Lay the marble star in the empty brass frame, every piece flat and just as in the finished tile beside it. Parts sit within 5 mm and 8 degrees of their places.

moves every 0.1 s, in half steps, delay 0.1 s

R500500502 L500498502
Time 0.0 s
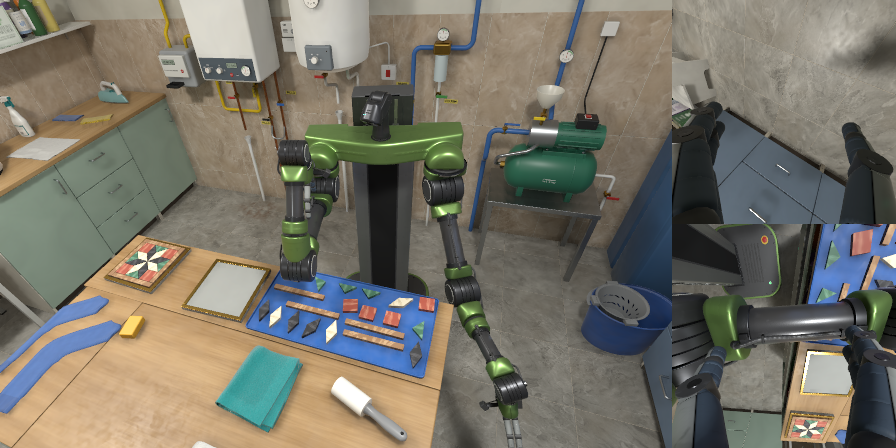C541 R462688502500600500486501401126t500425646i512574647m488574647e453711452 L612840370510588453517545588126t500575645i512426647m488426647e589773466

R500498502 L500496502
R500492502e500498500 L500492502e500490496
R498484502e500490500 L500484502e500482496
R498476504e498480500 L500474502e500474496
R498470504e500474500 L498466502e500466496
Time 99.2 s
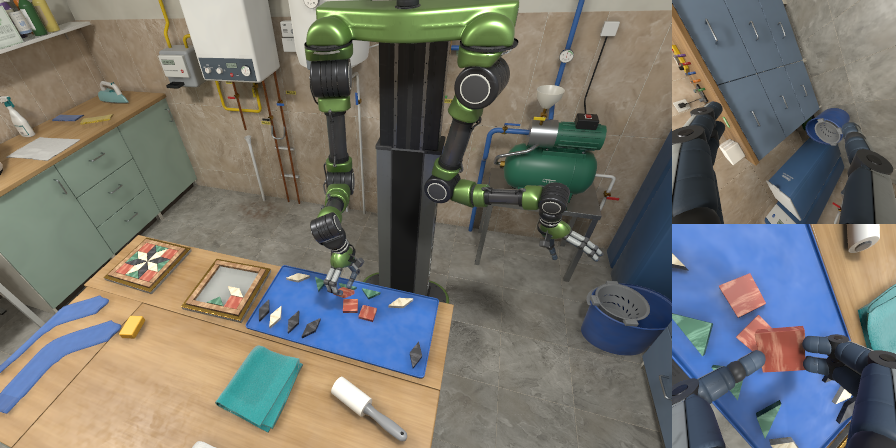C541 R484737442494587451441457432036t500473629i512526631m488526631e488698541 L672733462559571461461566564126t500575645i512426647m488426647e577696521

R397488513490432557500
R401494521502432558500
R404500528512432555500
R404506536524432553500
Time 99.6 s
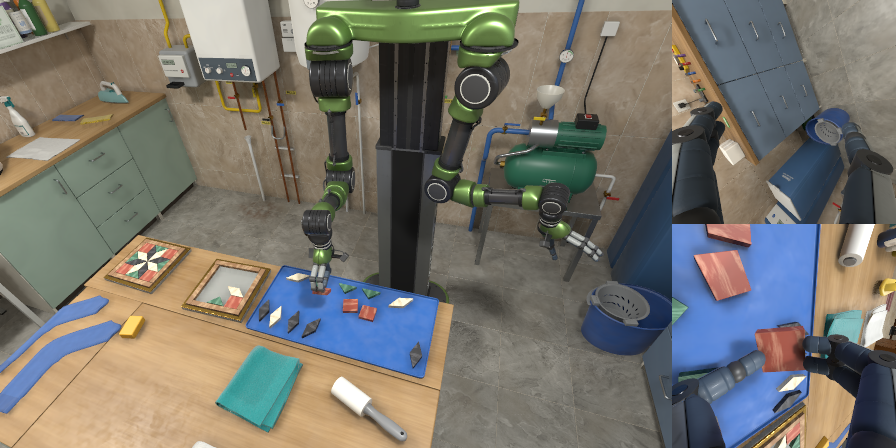C541 R465735445489581443492442419036t500473629i512526631m488526631e488698545 L672733462559571461461566564126t500575645i512426647m488426647e577696521

R405512544535432548500
R401518555545436541500
R398522565554438532500
R393528577562444522500
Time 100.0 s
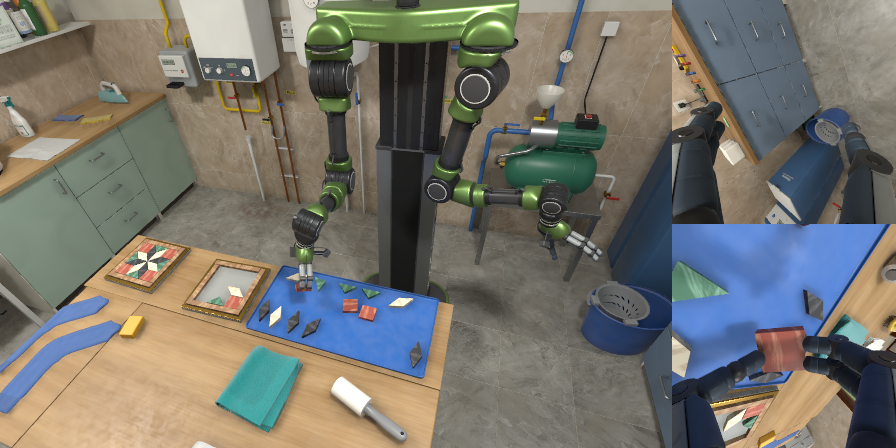C541 R451737451488588454531459414036t500473629i512526631m488526631e487698543 L672733462559571461461566564126t500575645i512426647m488426647e577696521

R390534590569448509500
R388536594566452498500
R386534592559452490500
R377526580543446489500
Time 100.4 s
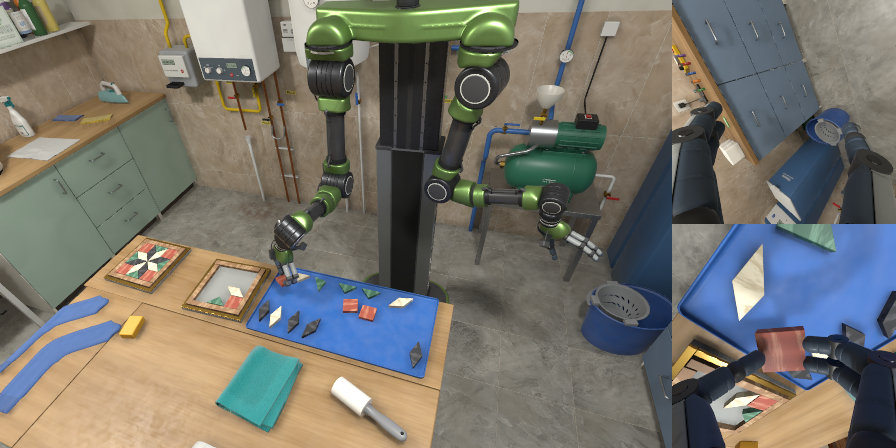C541 R431744468496599489560493421036t500473629i512526631m488526631e483697536 L672733462559571461461566564126t500575645i512426647m488426647e577696521

R366514565528434494500
R361508553512426499500
R368506541504426504500
R388506534500436504500
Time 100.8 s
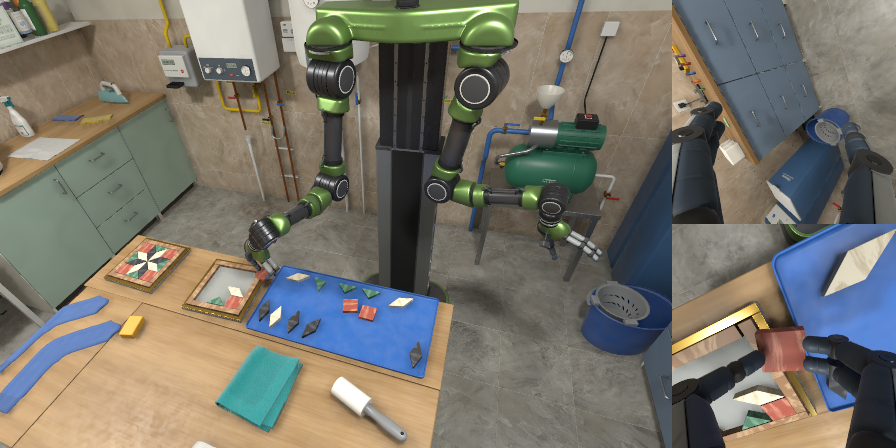C541 R410746477502600499586498448036t500473629i512526631m488526631e479697535 L672733462559571461461566564126t500575645i512426647m488426647e577696521

R415506524500450506500
R445508516500466504500
R470512508
R488512503t500510495i500493498m500493498
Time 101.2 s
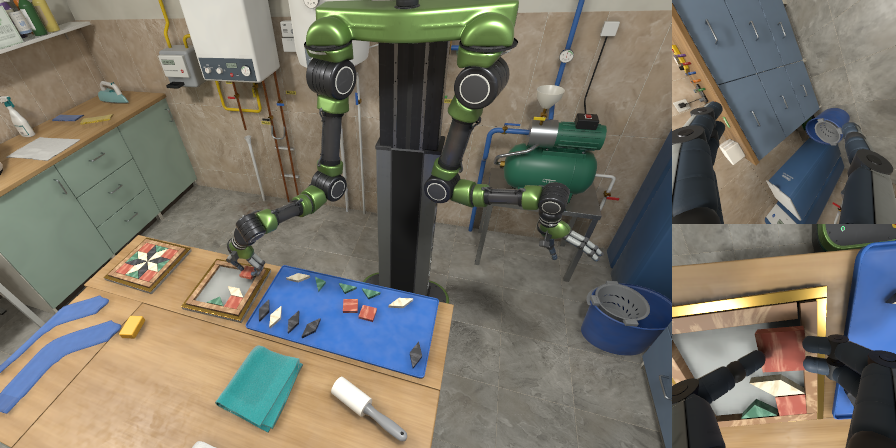C541 R399748480501600500595499468036t500473629i512526631m488526631e477696535 L672733462559571461461566564126t500575645i512426647m488426647e577696521

hold
hold
hold
hold
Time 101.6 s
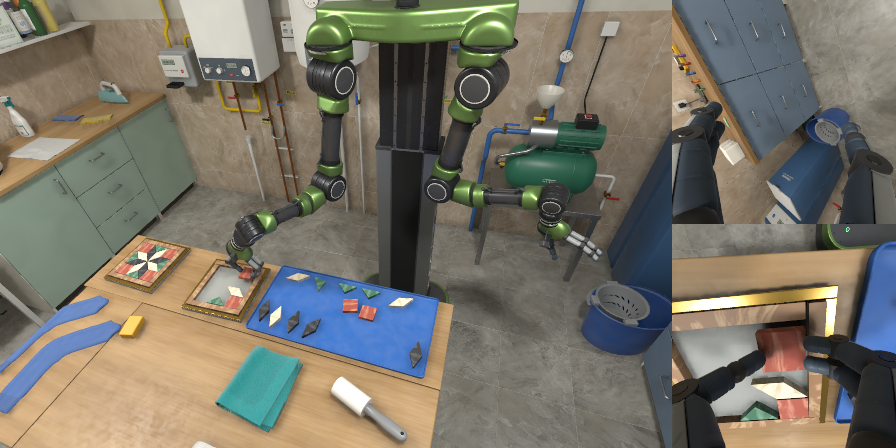C541 R398749480500600500595500470036t500473629i512527631m488527631e477696535 L672733462559571461461566564126t500575645i512426647m488426647e577696521

hold
hold
R502498502
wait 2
R504500500
R506500500498500500500
R506502500
R504502502
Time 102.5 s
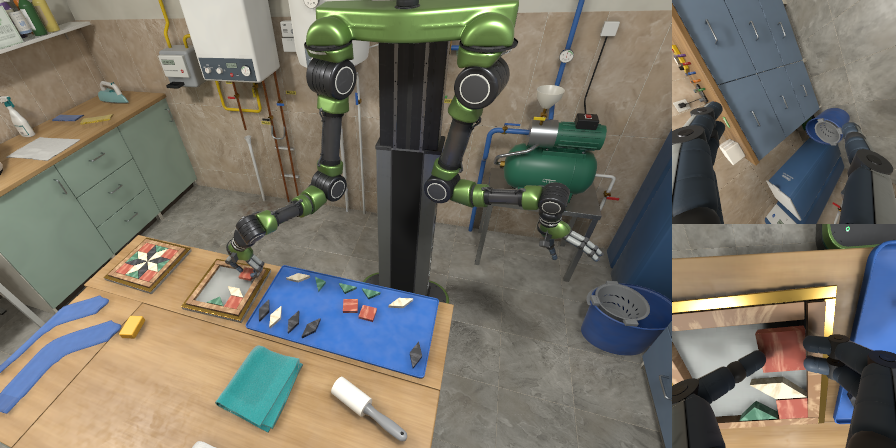C541 R399749480500600500595500470036t500473629i512527631m488527631e477697535 L672733462559571461461566564126t500575645i512426647m488426647e577696521

R502506502
R502512502
R500514502
R500512502
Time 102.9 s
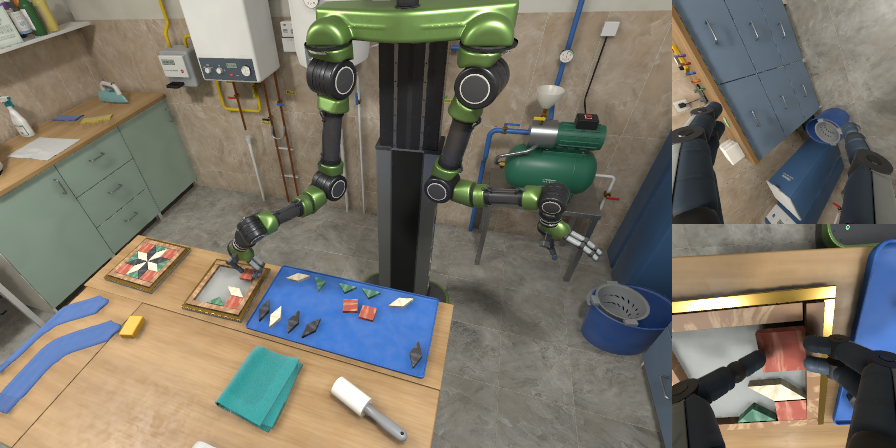C541 R399750480500600499595500470036t500473629i512527631m488527631e477697536 L672733462559571461461566564126t500575645i512426647m488426647e577696521

R502508502
R506504504
hold
hold
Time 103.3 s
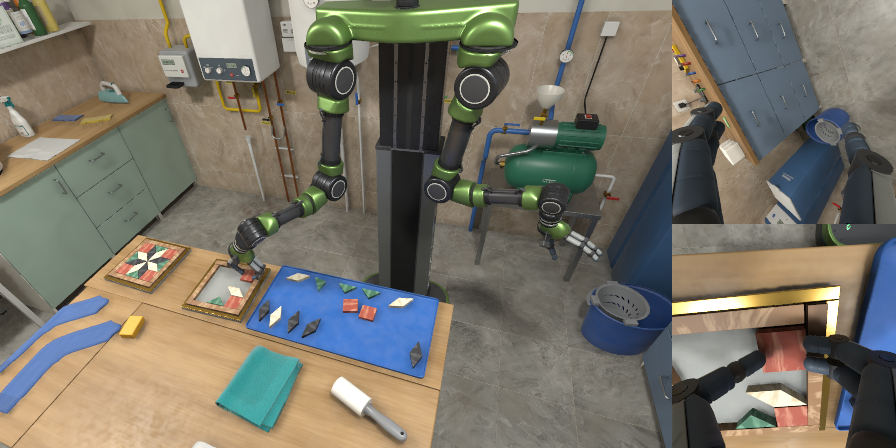C541 R399752480500600499595500470036t500473629i512527631m488527631e477697536 L672733462559571461461566564126t500575645i512426647m488426647e577696521

hold
hold
R500496502t500505498i500496498m500496498
R500494502t500499500i500499500m500499500
R500486502t500498500i500502500m500502500
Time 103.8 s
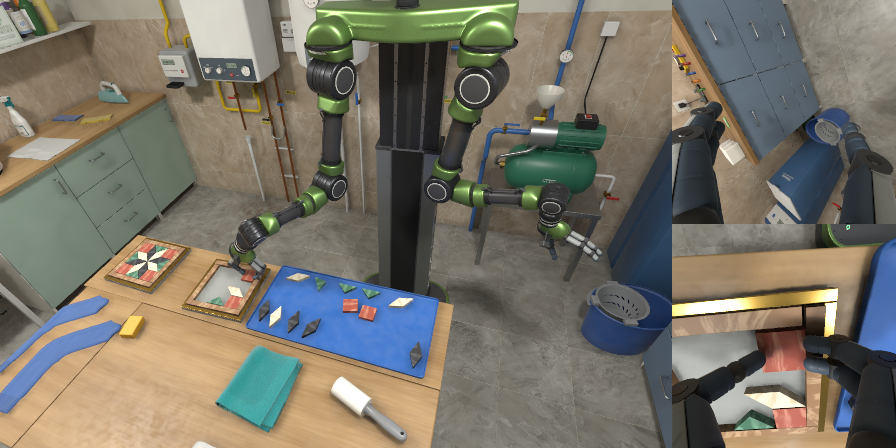C541 R400752480500600499595500470036t500473629i512527631m488527631e478697536 L672733462559571462461566564126t500575645i512426647m488426647e577696521

R504480502t500497500i500503500m500503500
R514476497500494502500t500495500i500506500m500506500
R529478490500488500500m500504500
R555478478500478500500i500503499
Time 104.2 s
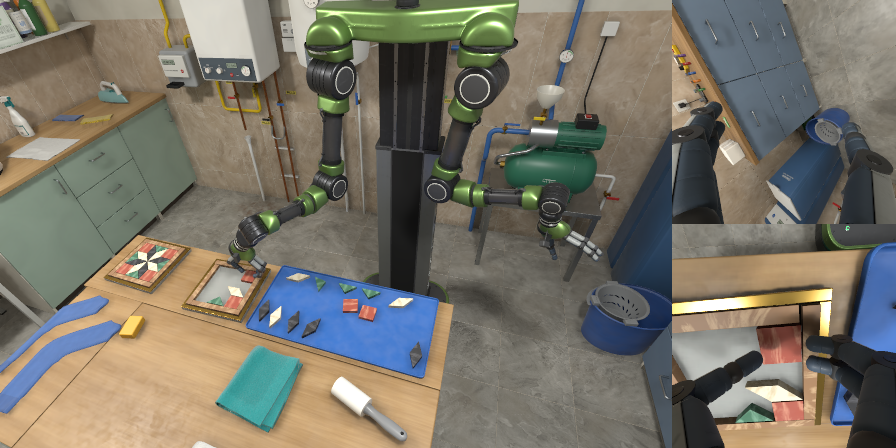C541 R401749480500600499596500473045t500469629i512531631m488531631e479697537 L672733462559571461461566564126t500575645i512426647m488426647e577696521

R580476467500468500500
R607482455500456500500
R627486445500448500500t500499501
R639494443500442500500m500500499
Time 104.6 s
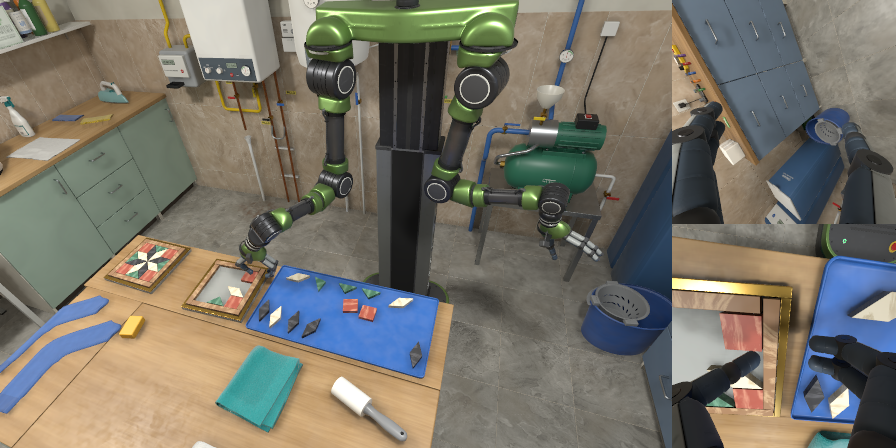C541 R414746474500600500600500490047t500468629i512532631m488532631e483698540 L672733462559571462461566564126t500575645i512426647m488426647e577696521

R642496440500440500500
R642498440500440498500
R642500440500440498500
R644500440500440498500
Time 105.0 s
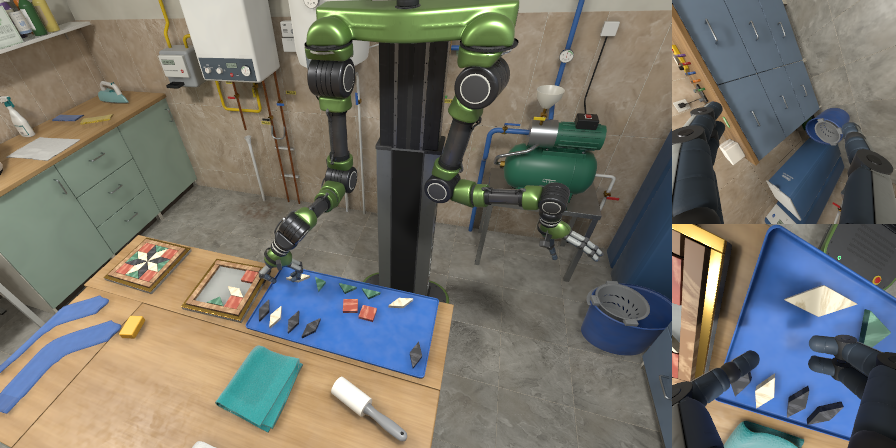C541 R440746463499600500596501528048t500467630i512532630m488531630e489698547 L672733462559571462461566564126t500575645i512426647m488426647e577696521

R644500440498440498500
R644500438498440498500
R644500440500440498500
R644500438500440498500
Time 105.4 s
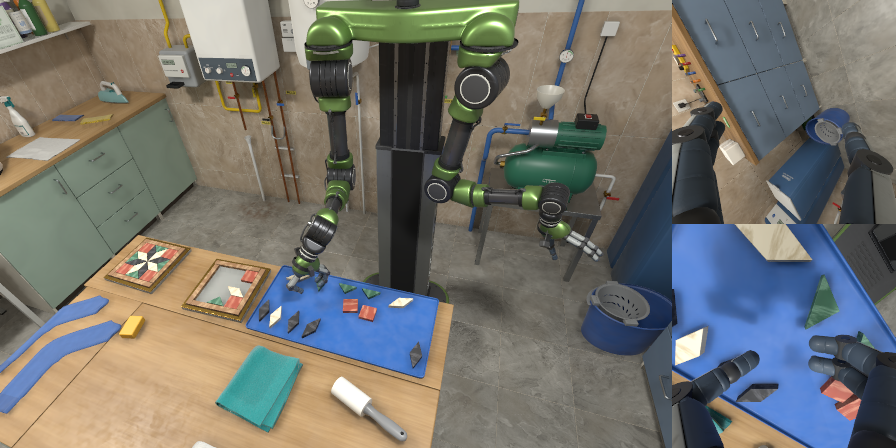C541 R463746453499600500581501558048t500467630i512532630m488531630e488698548 L672733462559571462461566564126t500575645i512426647m488426647e577696521

R642500438500440498500
R642500438500440498500
R640504441500442498500
R629514445498448498500
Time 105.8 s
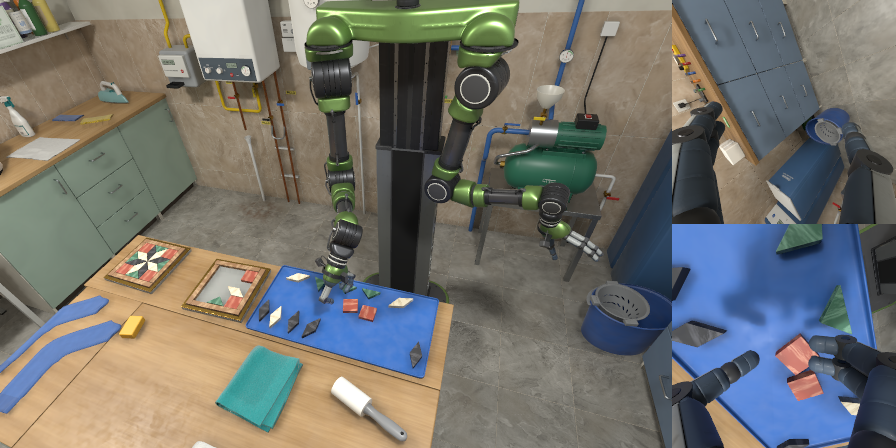C541 R486746443499600500557500582048t500467630i512532630m488531630e489698542 L672733462559571462461566564126t500575645i512426647m488426647e577696521

R611526453498454498500
R584530464498464498500
R559528476500474498500
R533524488
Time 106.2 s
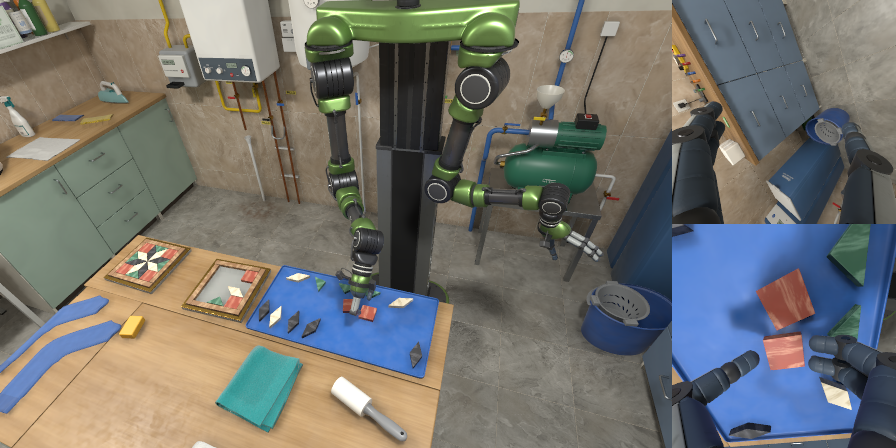C541 R501750436499600500539501592048t500467630i512532630m488531630e490697538 L672733462559571462461566564126t500575645i512426647m488426647e577696521

R516520495
R506512500
R500506502
hold
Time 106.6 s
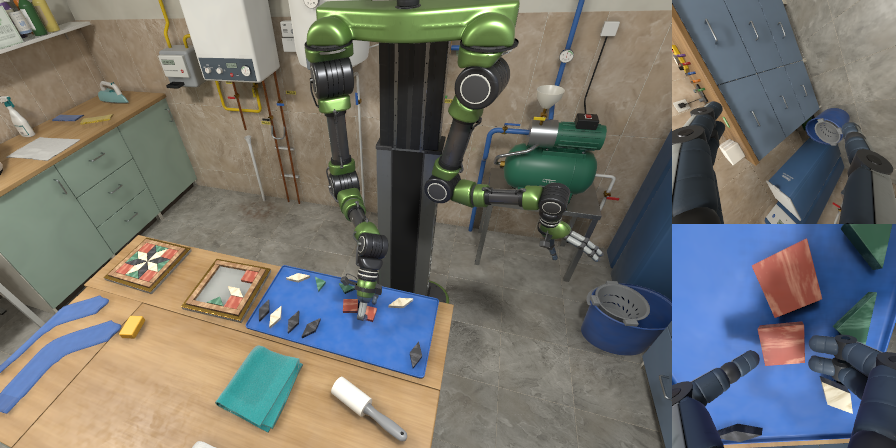C541 R504753435500600500535500594048t500467630i512532630m488531630e491697536 L672733462559571462461566564126t500575645i512426647m488426647e577696521

hold
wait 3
R498508502
R498516502
R498516502
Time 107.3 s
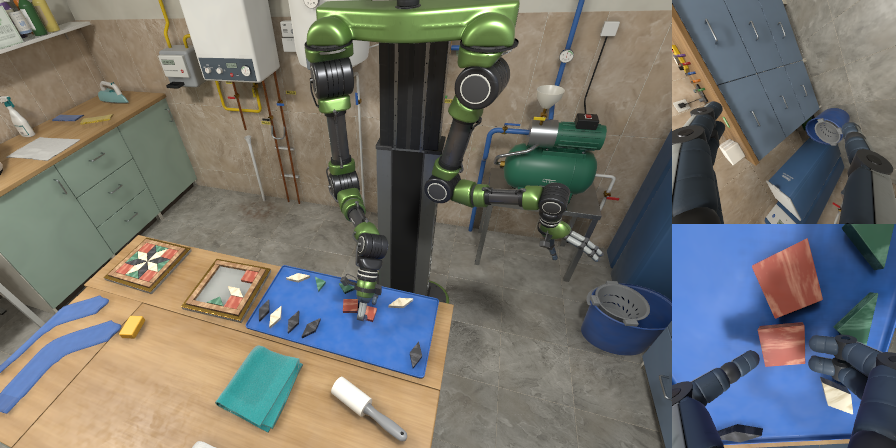C541 R504754435500600500535500594048t500467630i512532630m488531630e491697536 L672733462559571462461566564126t500575645i512426647m488426647e577696521

hold
hold
R500500502
hold
hold
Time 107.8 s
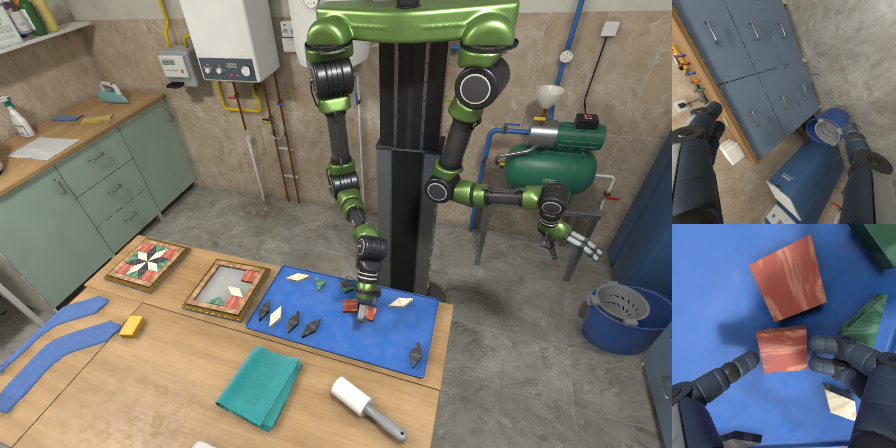C541 R504756435500600500535500594048t500467630i512532630m488531630e491697536 L672733462559571462461566564126t500575645i512426647m488426647e577696521

Rt500505500i500495500m500495500
hold
Rt500505500i500495500
Rt500505500i500495500m500495500
Rt500500499i500495500m500500501
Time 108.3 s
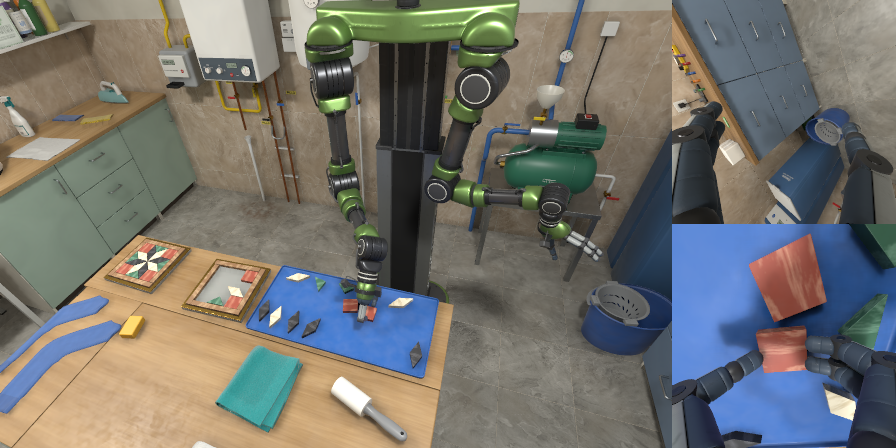C541 R504756435500600500535500594040t500471630i512528631m488528630e491697536 L672733462559571462461566564126t500575645i512426647m488426647e577696521

Rt500502499i500499500m500499500
Rt500504498i500497499m500497499
hold
R498498502t500504499m500497499
R498492502i500496499m500496499
R498482502t500505498i500496498
R500470502t500506498i500495498m500495498
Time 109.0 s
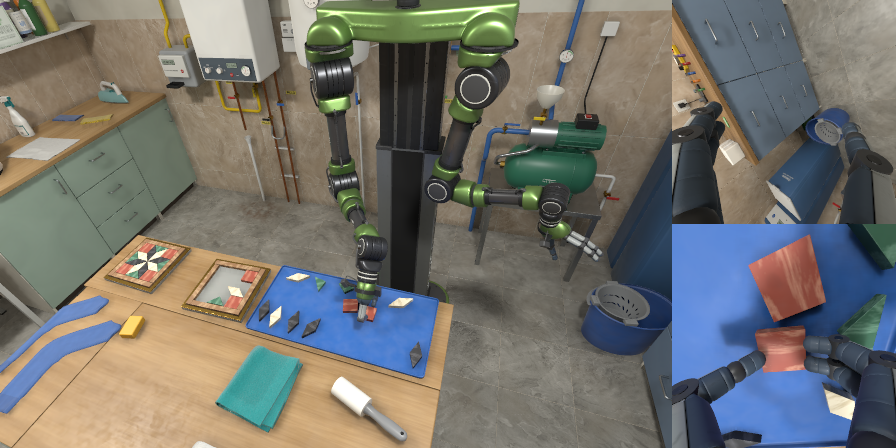C541 R504755435500600500535500594036t500473629i512527631m488527631e491697536 L672733462559571462461566564126t500575645i512426647m488426647e577696521

R494466504500502500500
R483466509500506500500t500507497
R459468519500512500500
R434468528500522500500t500508497i500494498m500494498
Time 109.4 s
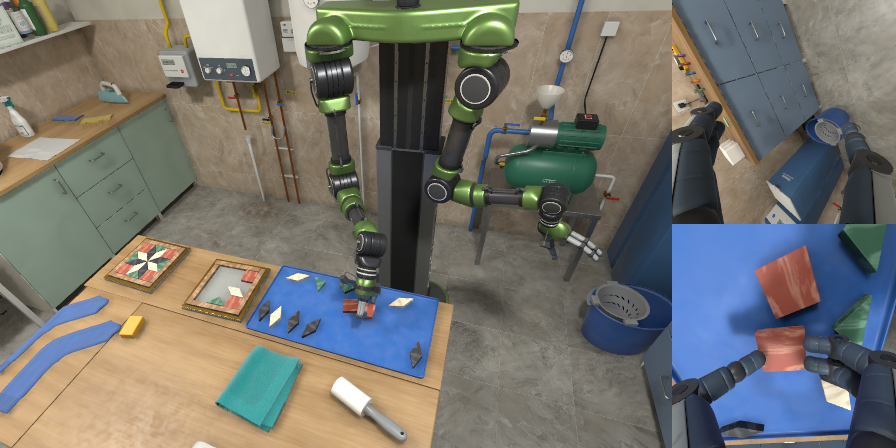C541 R502750436500600500537500593036t500473629i512527631m488527631e490697537 L672733462559571462461566564126t500575645i512426647m488426647e577696521

R404472540500530500500t500509496m500493497
R379480552500540500500
R364488559500544500500
R356494562500548500500
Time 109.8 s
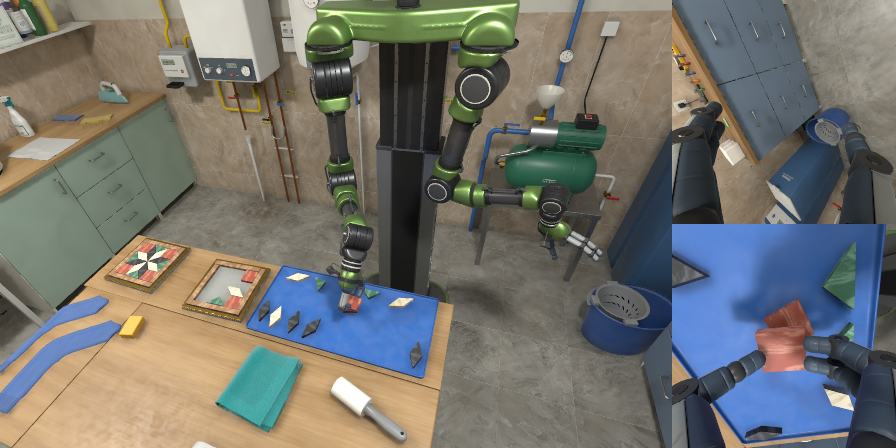C541 R490746441500600500550500587036t500473629i512527631m488527631e489698542 L672733462559571462461566564126t500575645i512426647m488426647e577696521

R354498564500548502500
R352498562500550502500
R352500564500550502500
R352498562500550502500
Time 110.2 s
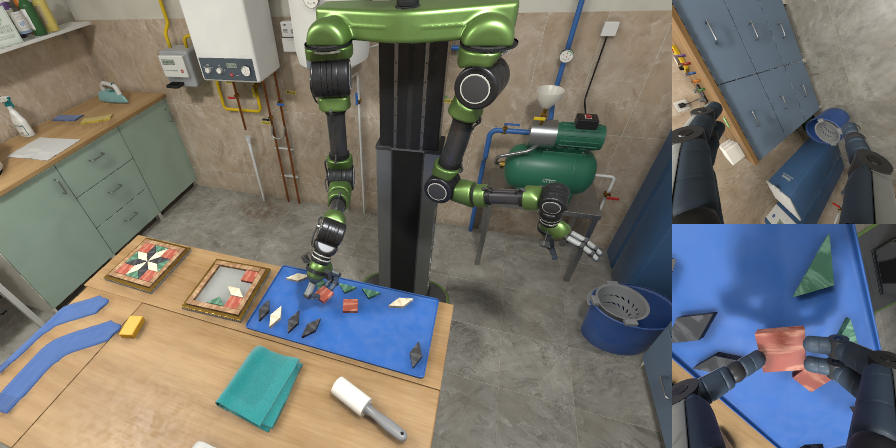C541 R463746452501600500574500568036t500473629i512527631m488527631e489698549 L672733462559571461461566564126t500575645i512426647m488426647e577696521

R352500564500548502500
R352498562500548502500
R350500562500548502500
R350500562502550502500
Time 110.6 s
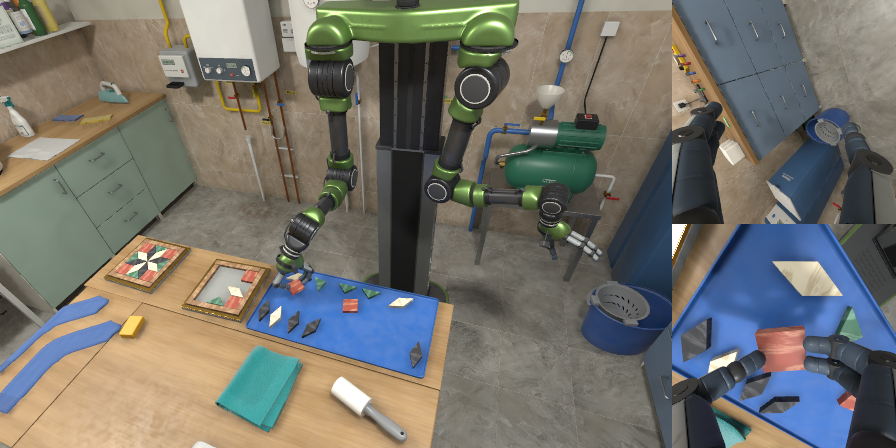C541 R442746460501600499588500548036t500473629i512527631m488527631e489698549 L672733462559571461461566564126t500575645i512426647m488426647e577696521

R350500562502550502500
R350498562502550502500
R352498562500548502500
R352498564500548502500
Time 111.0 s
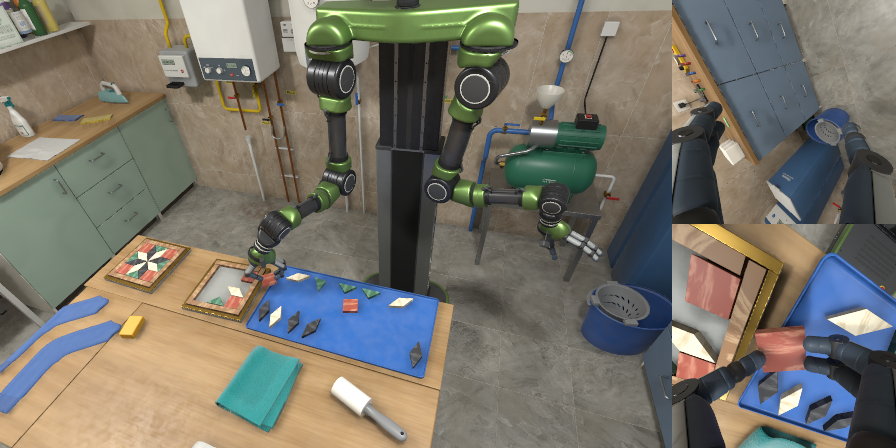C541 R414746471501600500598499518036t500473629i512527631m488527631e484698541 L672733462559571461461566564126t500575645i512426647m488426647e577696521

R352498564500548502500
R350498562500550502500
R358500560500548502500
R371504555502542502500
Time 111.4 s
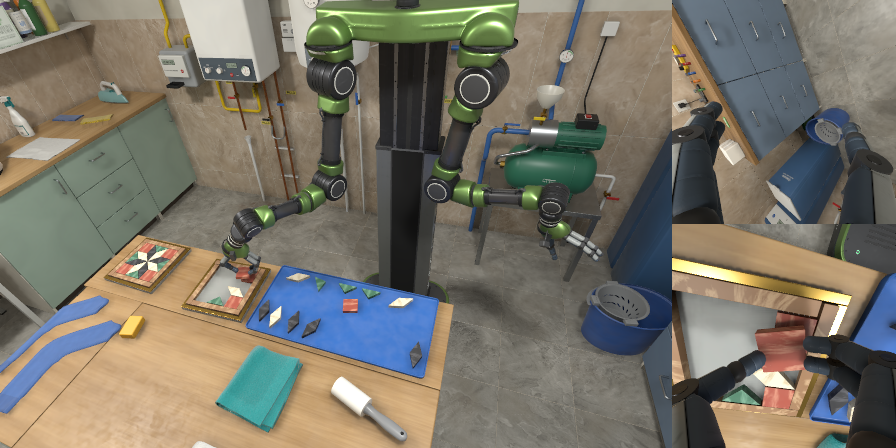C541 R390746481501600499600499491036t500473629i512527631m488527631e472696534 L672733462559571461461566564126t500575645i512426647m488426647e577696521

R395506545502534502500
R420506533502526502500
R449506521500518502500
R475510512
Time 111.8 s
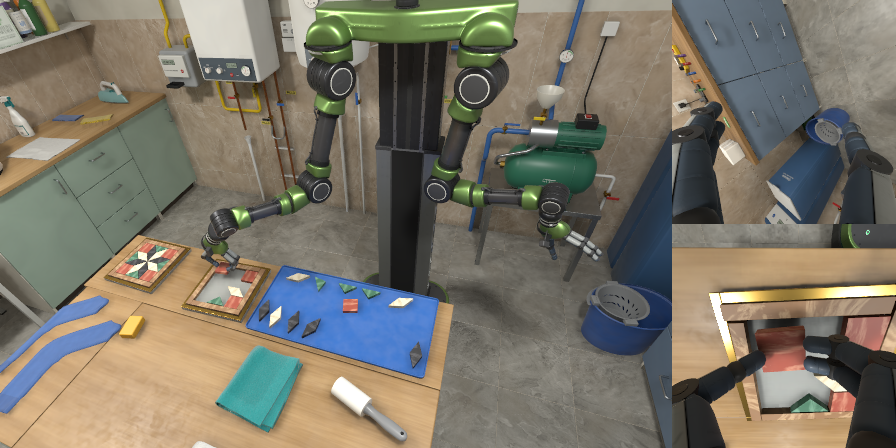C541 R373747488500600500596500472036t500473629i512527631m488527631e462692530 L672733462559571461461566564126t500575645i512426647m488426647e577696521

R492510507
hold
hold
hold
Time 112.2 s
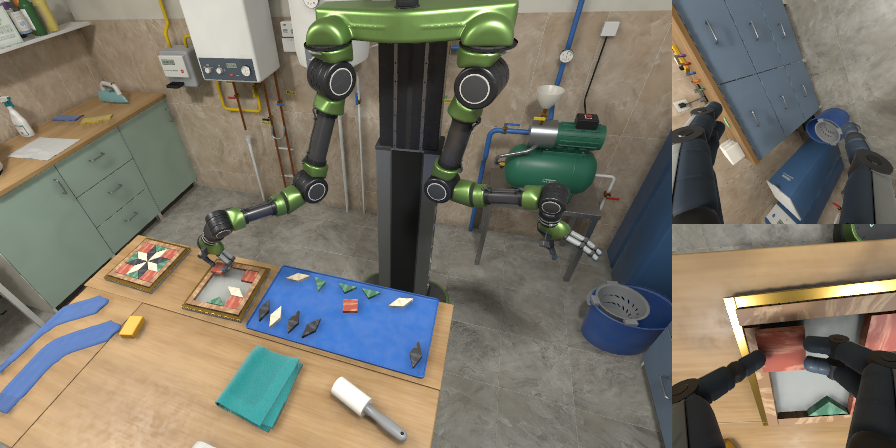C541 R371749489500600500595500469036t500473629i512527631m488527631e461692530 L672733462559571461461566564126t500575645i512426647m488426647e577696521

hold
R502500500500502500500
R504500500
R504500500
R504502500
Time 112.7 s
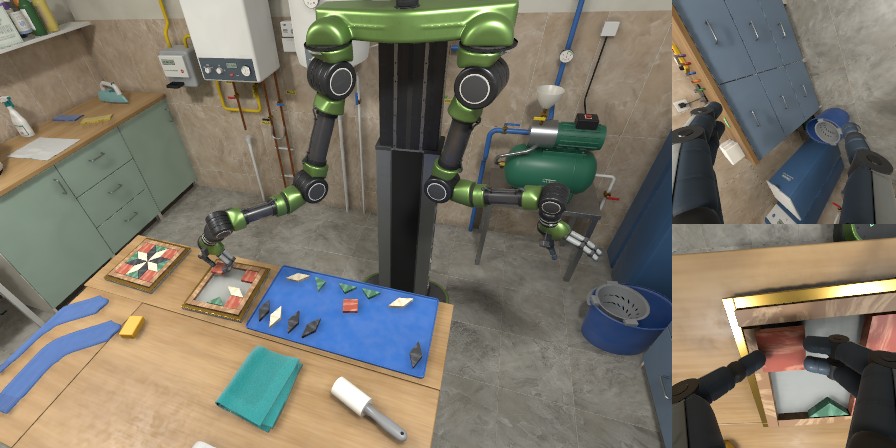C541 R371749489500600500595500468036t500473629i512527631m488527631e461692529 L672733462559571461461566564126t500575645i512426647m488426647e577696521

R502506500
R502510502
R502512502
R502512502
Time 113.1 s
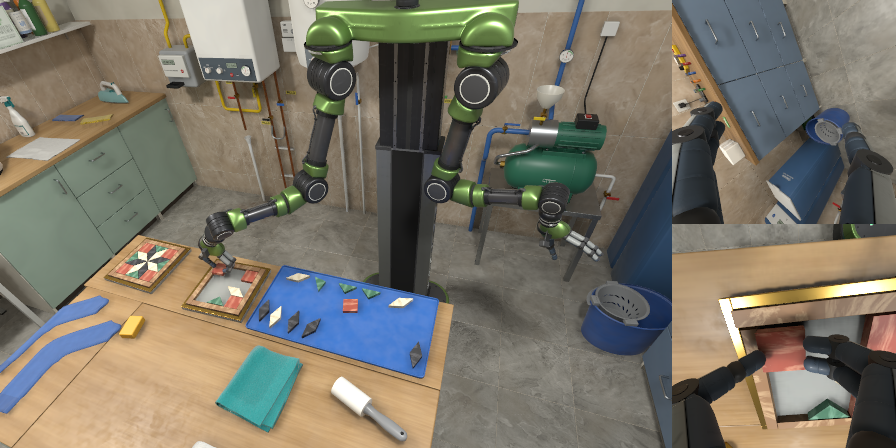C541 R371750489500600500595500468036t500473629i512527631m488527631e461692529 L672733462559571461461566564126t500575645i512426647m488426647e577696521

R500510502
hold
R498500502
hold
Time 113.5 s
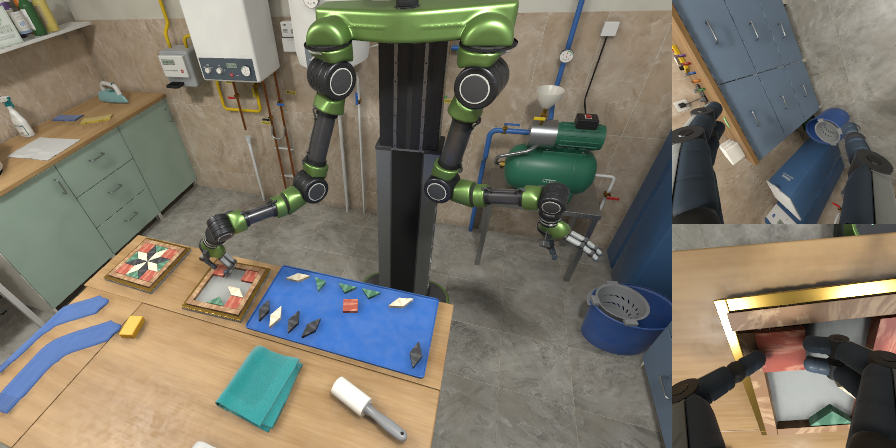C541 R371752489500600500595500468036t500473629i512527631m488527631e461692529 L672733462559571461461566564126t500575645i512426647m488426647e577696521

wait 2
R502496502t500507497i500495498m500495498
R502492502t500502499i500498499m500498499
R502486502t500499500i500501500m500501500
R504480500t500498500i500502500m500502500
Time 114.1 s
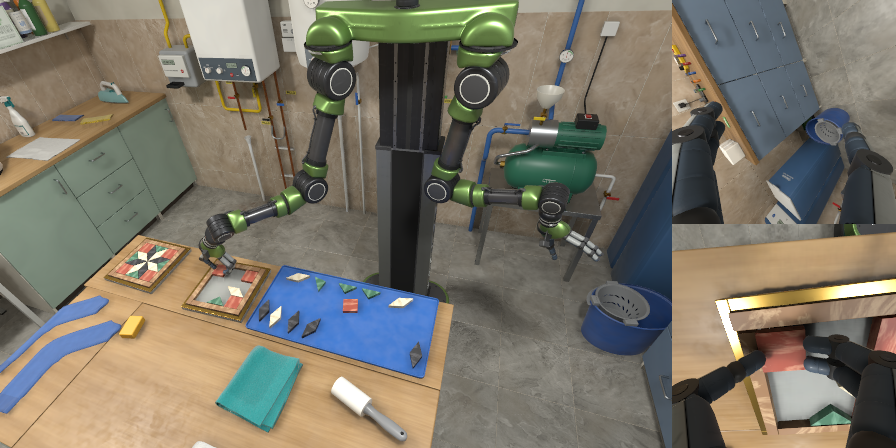C541 R371752489500600500595500468036t500473629i512527631m488527631e461692529 L672733462559571461461566564126t500575645i512426647m488426647e577696521

R514478497t500496500i500504500m500504500
R531478490500498500500t500495500i500505500m500505500
R557476480500496500500
R582476470500494500500m500502500
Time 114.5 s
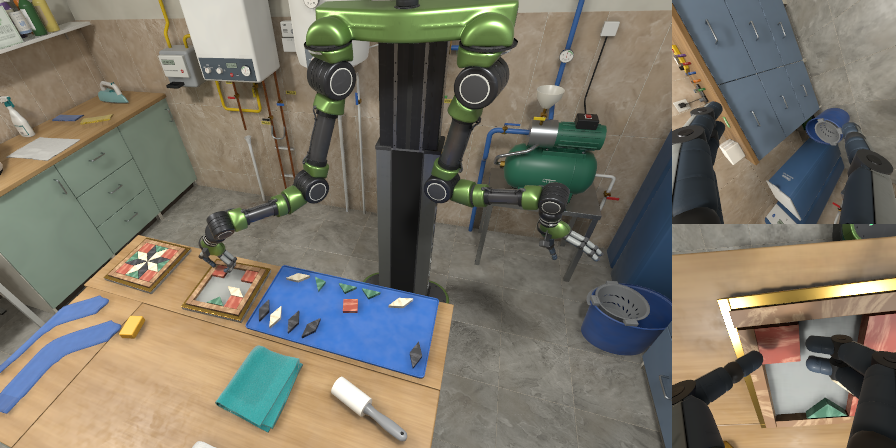C541 R373749488500600500595500469044t500469629i512531631m488531631e464693530 L672733462559571461461566564126t500575645i512426647m488426647e577696521

R609480459500494500500
R631486451500492500500
R643492446500492498500
R647496446500490498500
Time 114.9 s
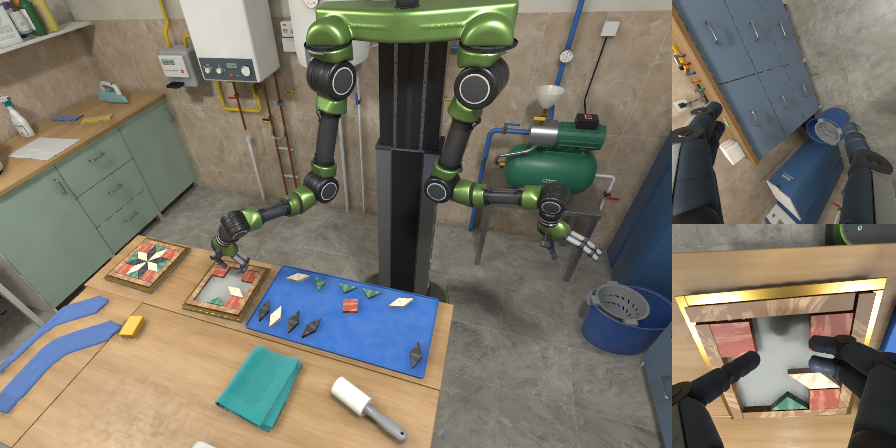C541 R388746482499600500596501472047t500468629i512532631m488532631e472695533 L672733462559571462461566564126t500575645i512426647m488426647e577696521

R647498446500490498500
R647500446500490498500
R647500444500492498500
R647500444500492498500
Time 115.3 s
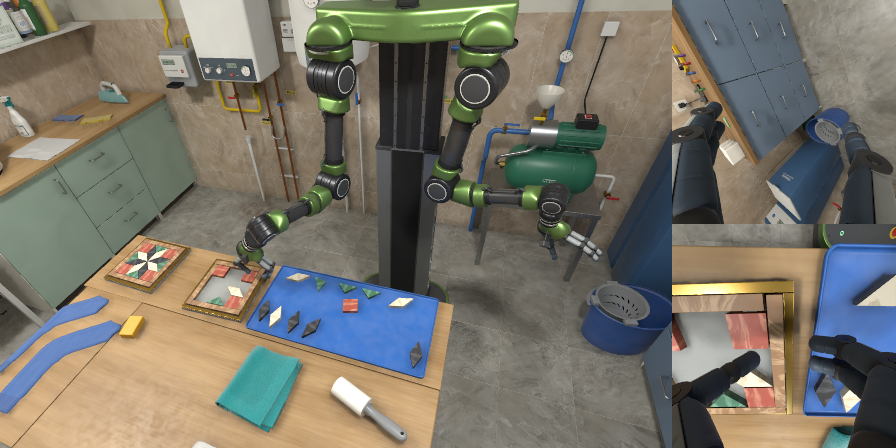C541 R415746472499600500597501478047t500468629i512532631m488532631e483697539 L672733462559571462461566564126t500575645i512426647m488426647e577696521

R647500444500492498500
R649500446498490498500
R649500444498490498500
R649500446500490498500
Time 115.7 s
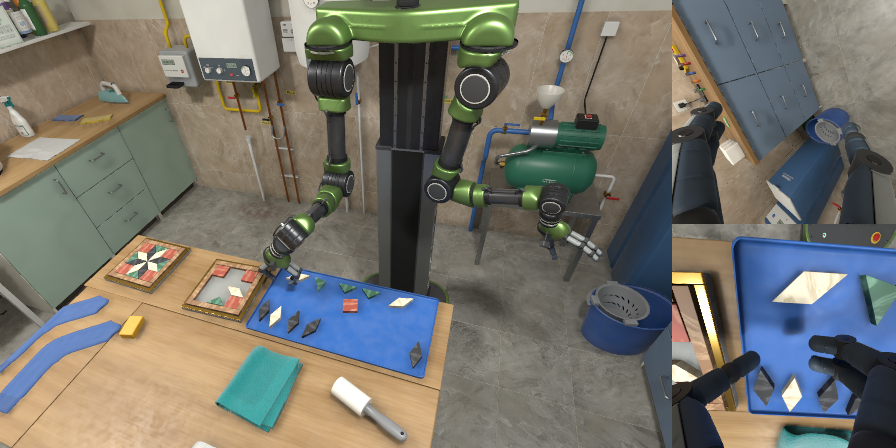C541 R436746464499600500598501482047t500468629i512532631m488532631e486698540 L672733462559571462461566564126t500575645i512426647m488426647e577696521

R647500444500492498500
R647500444500492498500
R647500444500492498500
R647504444500490498500
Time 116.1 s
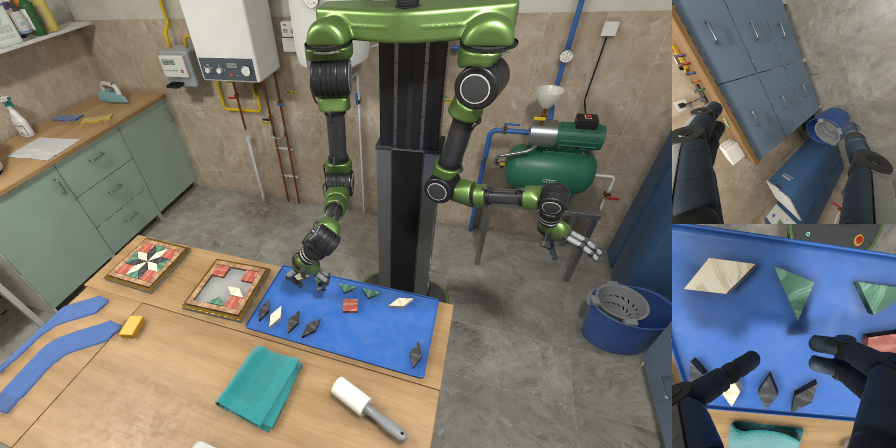C541 R463746454499600500599501487047t500468629i512532631m488532631e488697536 L672733462559571462461566564126t500575645i512426647m488426647e577696521

R633514451500492498500
R615524456500492496500
R586528468
R561528478
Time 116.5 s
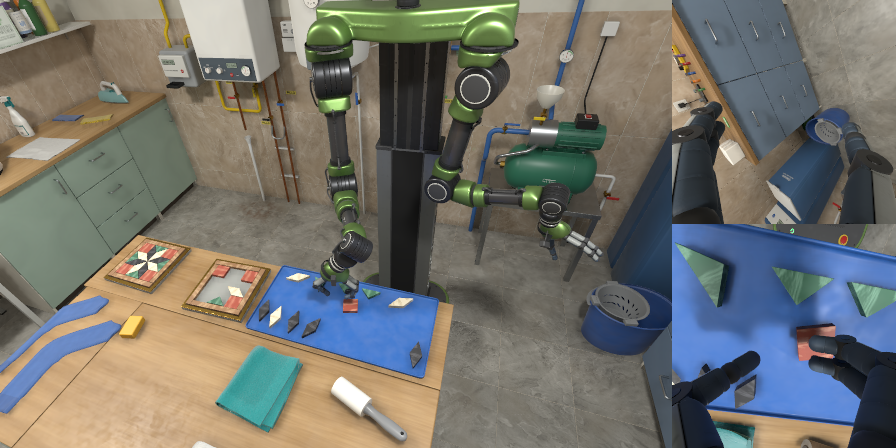C541 R484748446499600500600501492047t500468629i512532631m488532631e491696529 L672733462559571462461566564126t500575645i512426647m488426647e577696521

R533524488498498498500
R516520495
R504514500
R500506502500500500500
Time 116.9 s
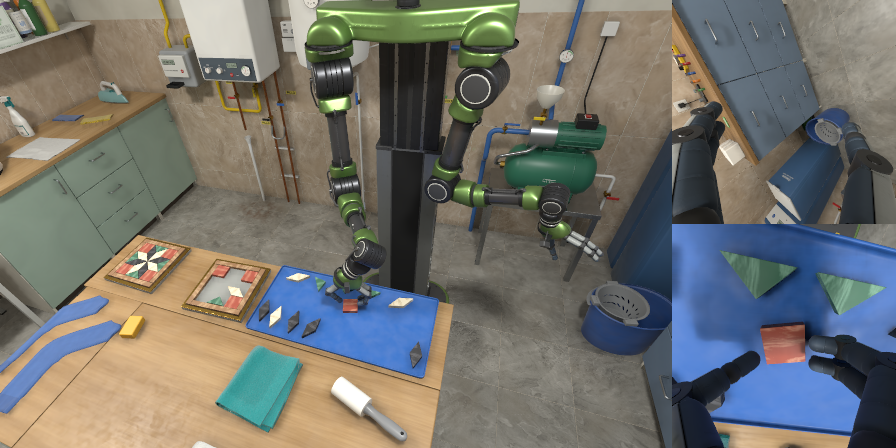C541 R490752443500600500600500493047t500468629i512532631m488532631e492696527 L672733462559571462461566564126t500575645i512426647m488426647e577696521

hold
hold
hold
R500510502
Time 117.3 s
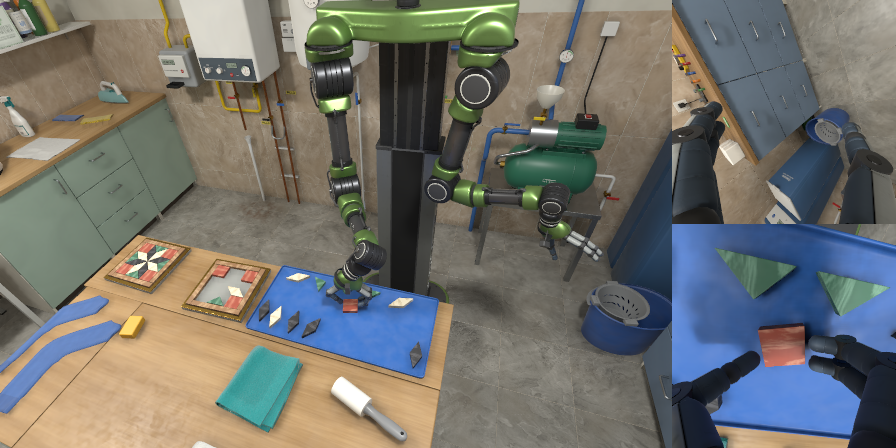C541 R490753443500600500600500493047t500468629i512532631m488532631e492696527 L672733462559571462461566564126t500575645i512426647m488426647e577696521

R500518502
R500518502
hold
hold
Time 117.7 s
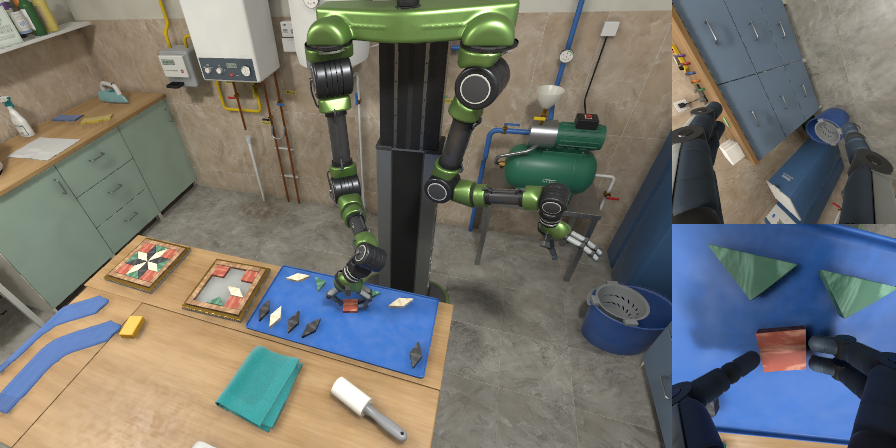C541 R490755443500600500600500493047t500468629i512532631m488532631e492696527 L672733462559571462461566564126t500575645i512426647m488426647e577696521

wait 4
R498498504
hold
hold
hold
Rt500504501i500496500m500496500
Ri500495500m500495500
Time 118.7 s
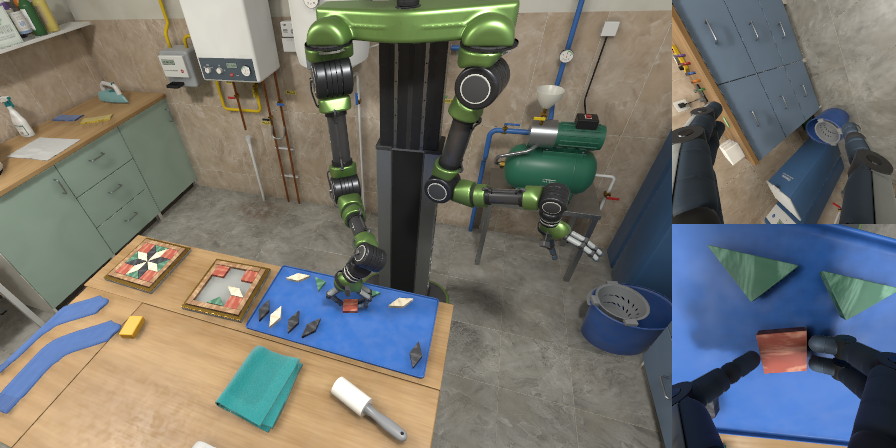C541 R490756443500600500600500493046t500468629i512531631m488531631e492696527 L672733462559571462461566564126t500575645i512426647m488426647e577696521

Rt500505500i500495500m500495500
Rt500505500i500495500m500495500
Rt500501500i500499500m500499500
Rt500503498i500497499m500497499
hold
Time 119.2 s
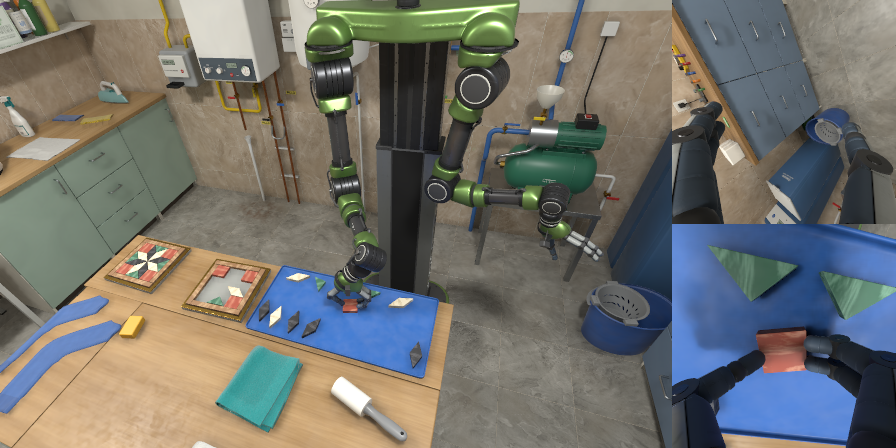C541 R490755443500600500600500493037t500474629i512527631m488527631e492696527 L672733462559571462461566564126t500575645i512426647m488426647e577696521

R498496502t500504499i500496499m500496499
R498490502t500504499
R498478502t500505499i500496499m500496499
R498468502i500496498m500496498
R486464503t500507497i500495498m500495498
